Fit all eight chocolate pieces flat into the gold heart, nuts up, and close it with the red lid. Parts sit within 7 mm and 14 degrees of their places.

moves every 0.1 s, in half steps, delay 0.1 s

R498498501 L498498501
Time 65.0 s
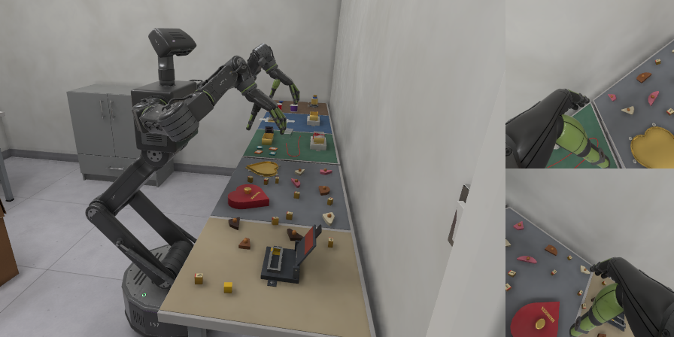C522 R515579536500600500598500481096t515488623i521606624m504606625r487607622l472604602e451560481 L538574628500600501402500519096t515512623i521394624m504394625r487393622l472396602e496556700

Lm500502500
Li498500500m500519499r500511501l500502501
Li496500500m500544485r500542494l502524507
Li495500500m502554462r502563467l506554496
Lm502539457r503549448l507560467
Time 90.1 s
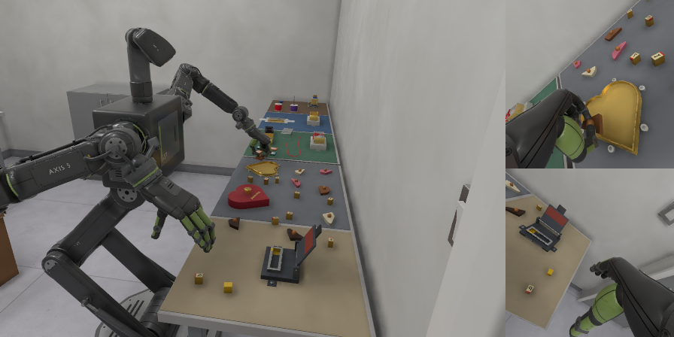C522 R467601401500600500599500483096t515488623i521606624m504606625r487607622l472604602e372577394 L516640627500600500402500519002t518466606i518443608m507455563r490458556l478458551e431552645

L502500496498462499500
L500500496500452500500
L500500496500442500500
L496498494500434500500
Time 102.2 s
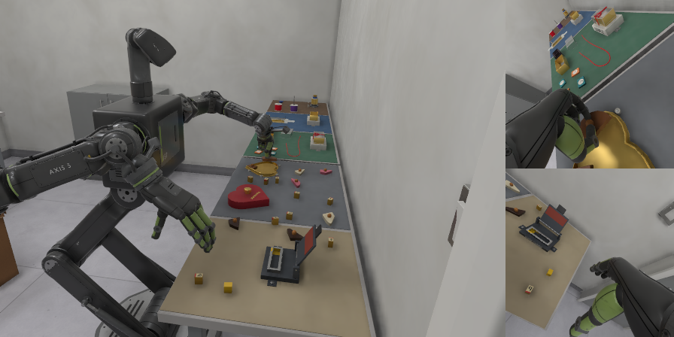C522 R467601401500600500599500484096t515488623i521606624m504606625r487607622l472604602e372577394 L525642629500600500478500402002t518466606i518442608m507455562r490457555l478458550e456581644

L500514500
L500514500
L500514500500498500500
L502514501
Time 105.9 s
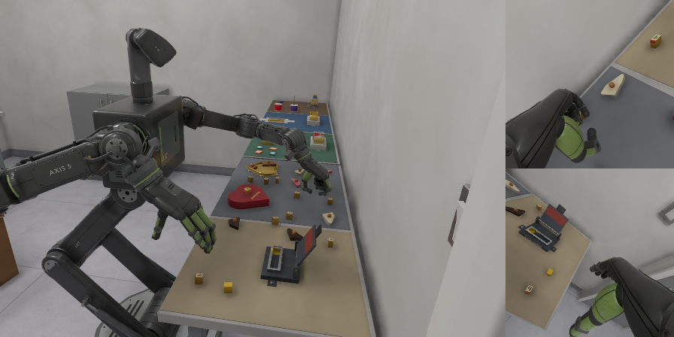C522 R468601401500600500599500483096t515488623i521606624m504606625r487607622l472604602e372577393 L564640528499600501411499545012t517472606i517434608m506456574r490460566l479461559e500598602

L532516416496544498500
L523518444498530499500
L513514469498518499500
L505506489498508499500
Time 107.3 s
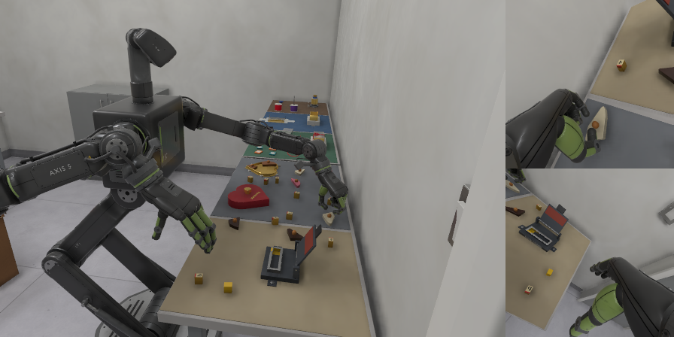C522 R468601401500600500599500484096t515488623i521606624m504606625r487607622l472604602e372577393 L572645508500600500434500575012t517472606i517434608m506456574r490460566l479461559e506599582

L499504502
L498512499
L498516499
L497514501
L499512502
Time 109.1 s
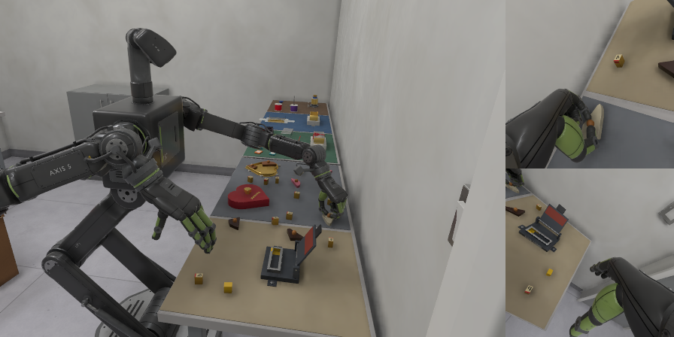C522 R468601401500600500599500484096t515488623i521606624m504606625r487607622l472604602e372577393 L572649507500600500434500575004t517468606i519442608m506456574r490460566l479461559e506601582

hold
Lt501494498i501506498m500500497r500500497l501500497
L497490501m500500497r500500497e503488504
L496478503m500500497l501499498
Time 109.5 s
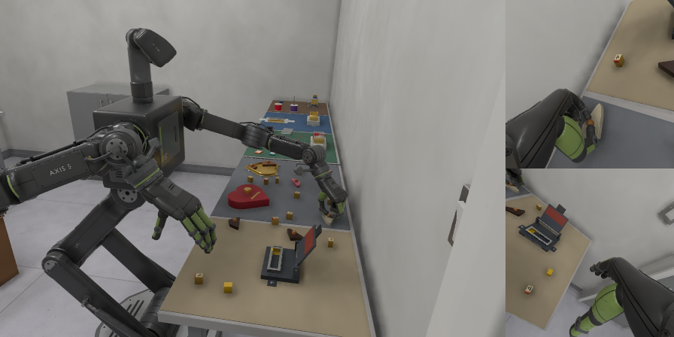C522 R468601401500600500599500484096t515488623i521606624m504606625r487607622l472604602e372577393 L572649507500600500434500575002t518466606i519442608m506456570r491460562l479461556e506601582

L493460514500498500500i501506497m500500497r500500497l500500498
L483448530500496500500
L472446553500492500500m500500497r499500497l500500498
L459456574500490500500
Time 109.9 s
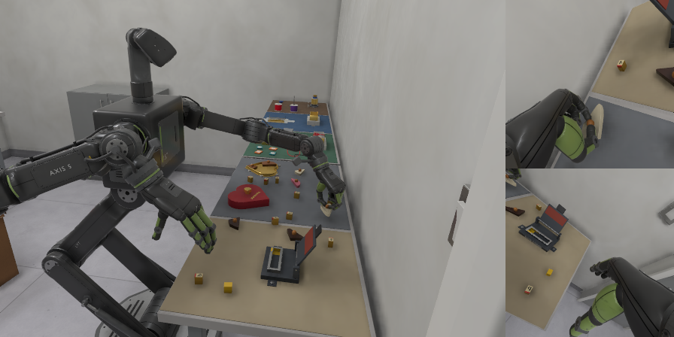C522 R468601401500600500599500484096t515488623i521606624m504606625r487607622l472604602e372577393 L570641511500600500432500573002t518466606i518442608m506456567r491460559l479461553e506597586

L451472592500486500500m500500497r500499498l500499499
L443486603500484500500
L439494610499484502500
L438498612499484502500m500499499r499498499l500499499
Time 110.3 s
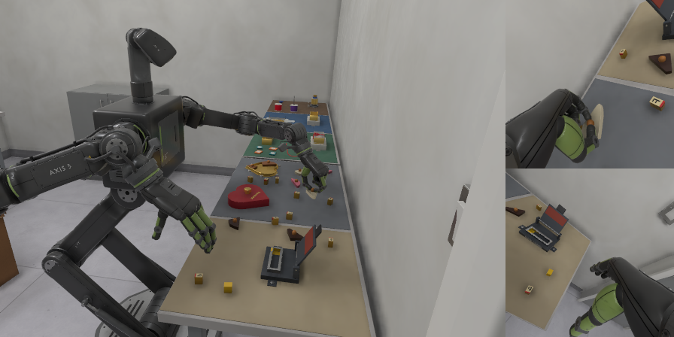C522 R468601401500600500599500484096t515488623i521606624m504606625r487607622l472604602e372577394 L559635532501600500424501565002t518466606i518442608m506456564r491460557l479460552e499595607

L438500612501484503500e426476597
L438500612501484503500
L439500610499484502500
L439500610500484500500
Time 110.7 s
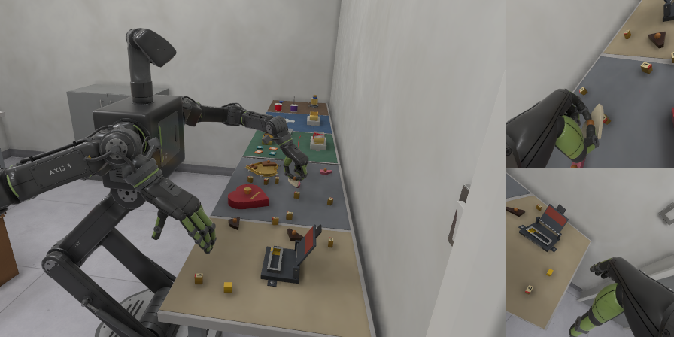C522 R467601401500600500599500483096t515488623i521606624m504606625r487607622l472604602e372577394 L545635556500600500417500555002t518466606i518442608m506455563r490458556l478459551e482591628

L439500610502484501500
L439500610501482503500
L440500609499482502500
L440500609500484500500
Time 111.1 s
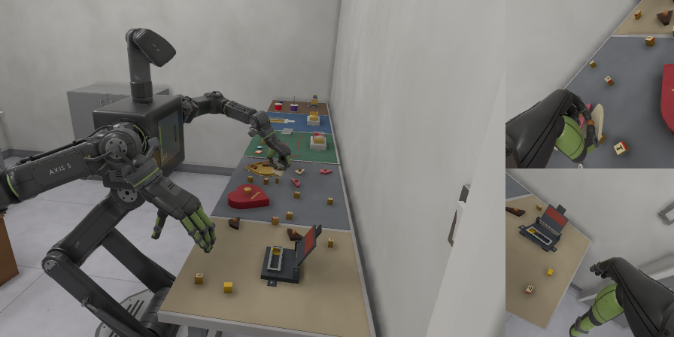C522 R467601401500600500599500483096t515488623i521606624m504606625r487607622l472604602e372577393 L532635580500600500410500544002t518466606i518442608m506455563r490458556l478459551e459581643

L444504606502484501500
L446508601501484503500
L456518581499488502500
L469524563500490500500e454472498
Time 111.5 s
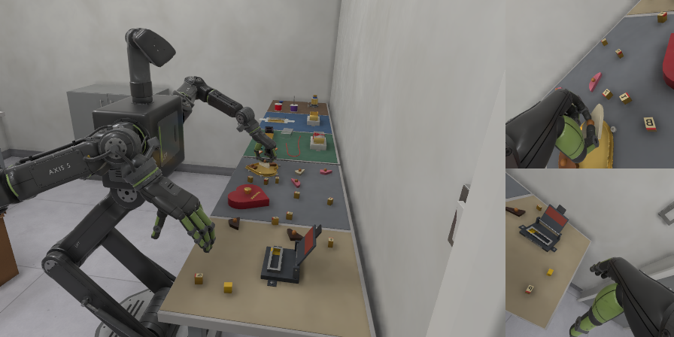C522 R467601401500600500599500484096t515488623i521606624m504606625r487607622l472604602e372577393 L519637602500600500406500533002t518466606i518442608m506455563r490458556l478459551e437565648

L481524540
L492518521
L498510508501498503500
hold
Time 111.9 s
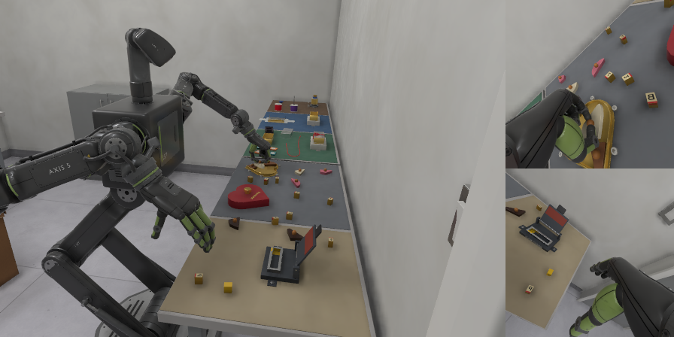C522 R467601401500600500599500483096t515488623i521606624m504606625r487607622l472604602e372577393 L515642610500600500405500530002t518466606i518442608m506455563r490458556l478459551e431561647

hold
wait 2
L504498497
L504500495
hold
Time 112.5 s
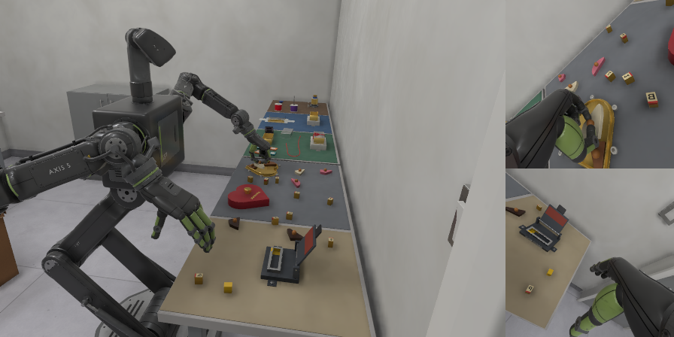C522 R467601401500600500599500484096t515488623i521606624m504606625r487607622l472604602e372577394 L515641610500600500404500529002t518466606i518442608m506455563r490458556l478459551e431561647

L503500499
hold
hold
L502504501500504500500
L502510501501508498500
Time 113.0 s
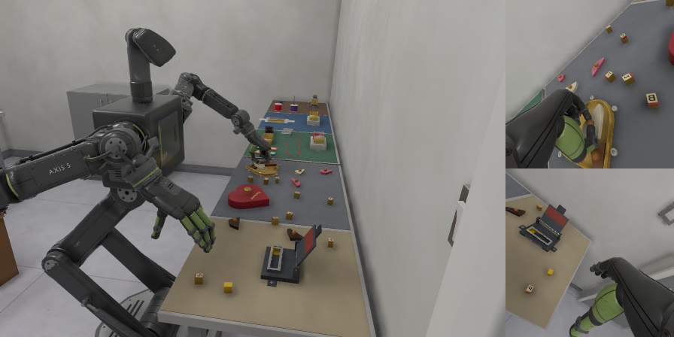C522 R467601401500600500599500483096t515488623i521606624m504606625r487607622l472604602e372577394 L515642610500600500404500530002t518466606i518442608m506455563r490458556l478459551e431562647

L503514499
L501516498
L501516498
L500514500
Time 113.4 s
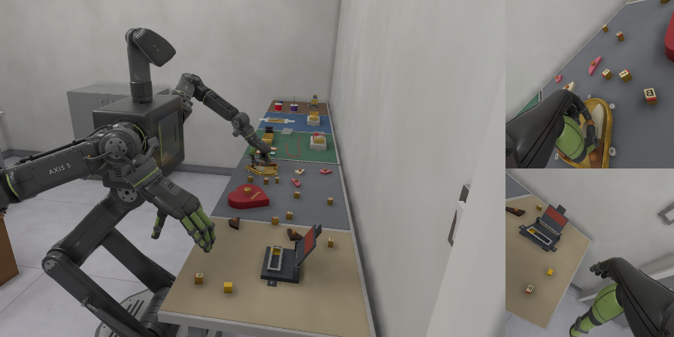C522 R467601401500600500599500483096t515488623i521606624m504606625r487607622l472604602e372577394 L515645610500600500405500533002t518466606i518442608m506455563r490458556l478459551e432562648

L498512499499502502500
L496510498
L496508498500502500500
L498506499
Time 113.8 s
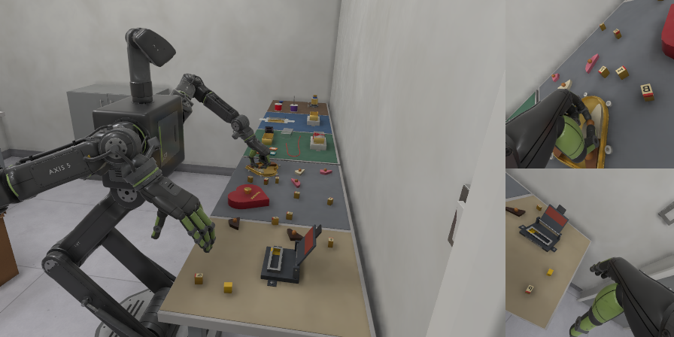C522 R467601401500600500599500484096t515488623i521606624m504606625r487607622l472604602e372577394 L514648609500600500406500534002t518466606i518442608m506455563r490458556l478459551e433563648

L500504500
hold
L503500499
hold
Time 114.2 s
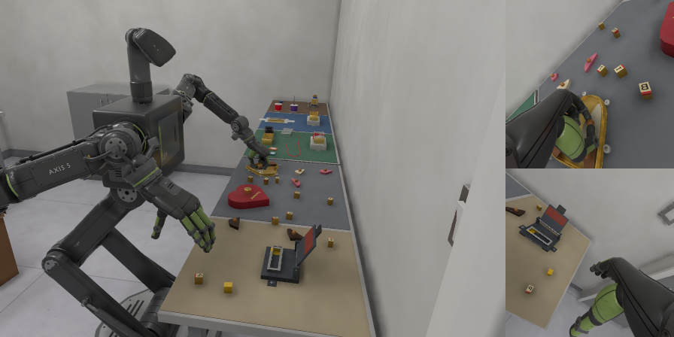C522 R467601401500600500599500484096t515488623i521606624m504606625r487607622l472604602e372577394 L514648609500600500406500534002t518466606i518442608m506455563r490458556l478459551e433563648

Lt500496498i501505497r500499500
Lt500499499i500502499
L502498501t500501500i500499500r500501500
L502496501t500504500i500497500r500501500
L501496498t500506500i500495499
L501492498t500507501i499492499m500501505r500500503l500500503
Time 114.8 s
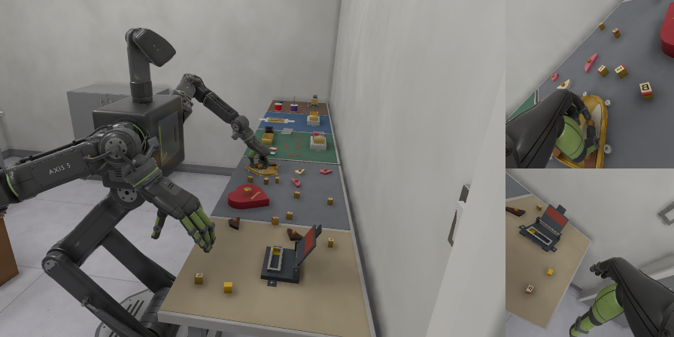C522 R467601401500600500599500484096t515488623i521606624m504606625r487607622l472604602e372577394 L514648609500600500406500534006t518469606i518440608m506455563r490458556l478459551e433563648

L503488499t500502500i499495500m500502507r500501504l500501503
L512480495500502500500m500502507r500501507l501502506
L523476485m500500506
L541482471500504500500m500499504r500500504l500500503
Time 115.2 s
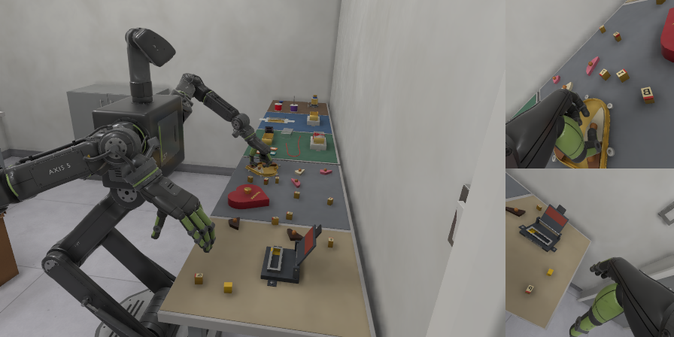C522 R467601401500600500599500484096t515488623i521606624m504606625r487607622l472604602e372577394 L516645608500600500406500535012t518472606i517434608m506458570r490460562l479460556e433562648

L559490458500508500500m500499503r500500502l500500502
L579496443500510500500r500500502
L592498431500510500500
L595500429500512500500
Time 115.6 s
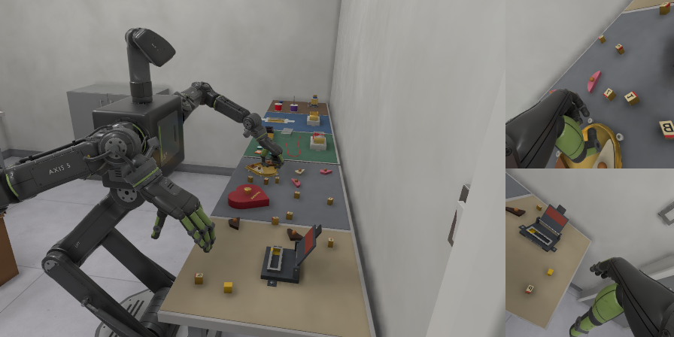C522 R467601401500600500599500483096t515488623i521606624m504606625r487607622l472604602e372577393 L530643598500600500408500540012t518472606i517434608m506457574r490460566l478461559e444571647

L594500430501512498500l500500501
L581502439501510498500
L564502451501508498500
L543504467e544518475
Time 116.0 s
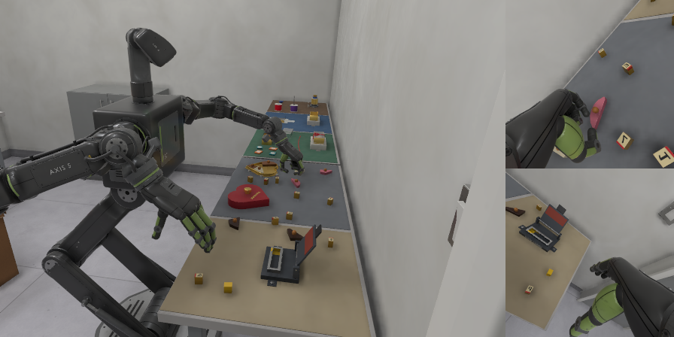C522 R468601401500600500599500484096t515488623i521606624m504606625r487607622l472604602e372577394 L549644584500600500412500548012t518472606i517434608m506457574r490459566l478461560e465586640

L527504482500502500500
L512502493
hold
hold
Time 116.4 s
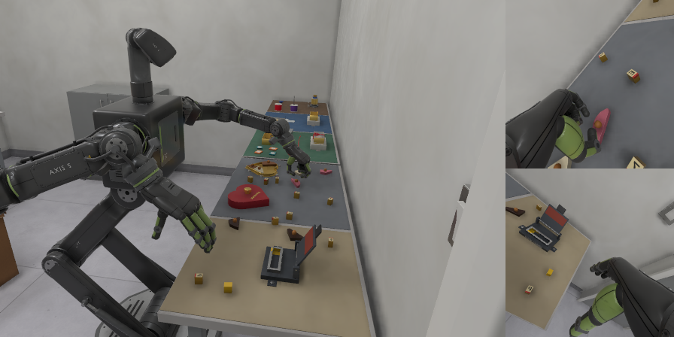C522 R467601401500600500599500484096t515488623i521606624m504606625r487607622l472604602e372577394 L554645580499600500413499549012t518472606i517434608m506457574r490459566l478461560e472589636

hold
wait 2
L499498502
hold
L499498502
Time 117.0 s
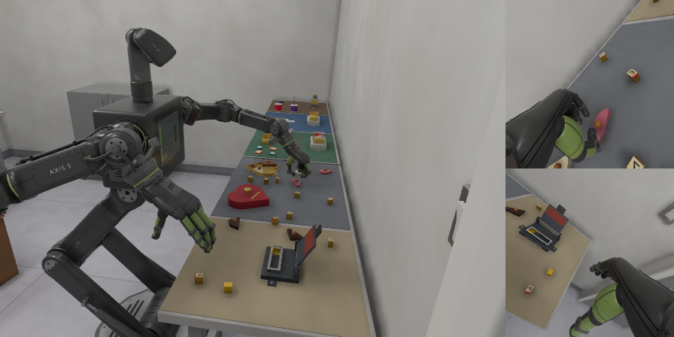C522 R467601401500600500599500483096t515488623i521606624m504606625r487607622l472604602e372577394 L554644581500600500413500549012t518472606i517434608m506457574r490459566l478461560e472589636

hold
hold
L497506496
L495514491
L495518491
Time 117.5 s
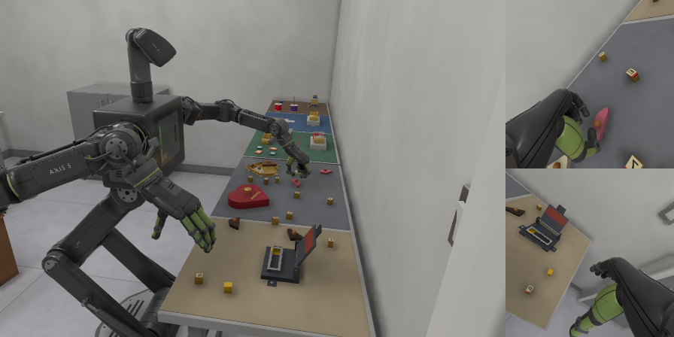C522 R467601401500600500599500484096t515488623i521606624m504606625r487607622l472604602e372577394 L553645580500600500413500549012t518472606i517434608m506457574r490459566l478461560e472589636

L496516494
L497512496
L498508499
L500504500
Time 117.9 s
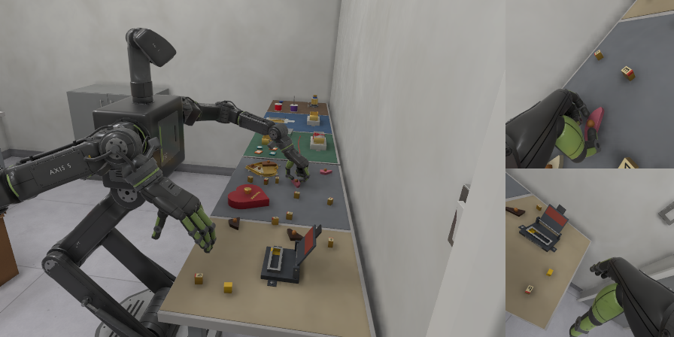C522 R467601401500600500599500484096t515488623i521606624m504606625r487607622l472604602e372577394 L552649579500600500413500549012t518472606i517434608m506457574r490459566l478461560e472590636

hold
hold
Lt500495500i501505500
L501500503
Li501505500
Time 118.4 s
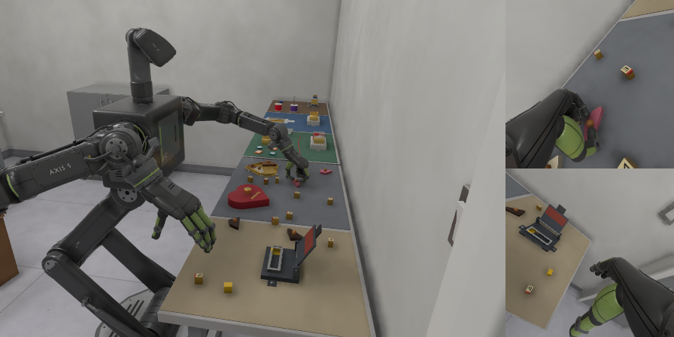C522 R467601401500600500599500484096t515488623i521606624m504606625r487607622l472604602e372577394 L552649579500600500413500549008t518470606i518437608m506457574r490459566l478461560e472590636

Li500505500
L500500500i500505500
Lt500498500i501505500
Lt500500499i500501498
